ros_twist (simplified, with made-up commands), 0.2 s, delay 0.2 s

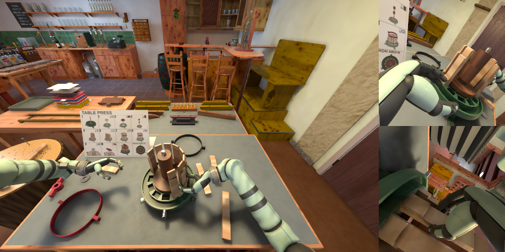R 393 25 133, 45 82 -35, -87 49 2, 25, tips 12 18 104, 19 55 105, 6 56 105. L 428 321 141, -48 -85 -22, -87 49 1, 42, tips 13 -12 104, 20 -66 105, 5 -67 106. Base. Head 0 32. Camera 123 2 631, 79 0 -62, 0 -100 0

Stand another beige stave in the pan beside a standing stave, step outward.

right_twist: {linear: {x: -0.001, y: 0.001, z: -0.015}, angular: {x: 0.00, y: 0.00, z: 0.00}}
right_gripper: {position: 0.010}
right_thumb: {thumb_x: -0.001, thumb_y: -0.010, thumb_z: 0.005}
right_index: {index_x: 0.000, index_y: 0.000, index_z: 0.000}
right_middle: {middle_x: 0.000, middle_y: 0.000, middle_z: 0.000}
left_twist: {linear: {x: 0.000, y: 0.000, z: 0.000}, angular: {x: 0.00, y: 0.00, z: 0.00}}
left_gripper: {position: 0.043}
left_thumb: {thumb_x: 0.000, thumb_y: 0.000, thumb_z: 0.000}
left_index: {index_x: 0.000, index_y: 0.000, index_z: 0.000}
left_middle: {middle_x: 0.000, middle_y: 0.000, middle_z: 0.000}
cmd_vel: {linear: {x: 0.000, y: 0.000}, angular: {z: 0.00}}
head: {pan: 0.00, tilt: 0.00}
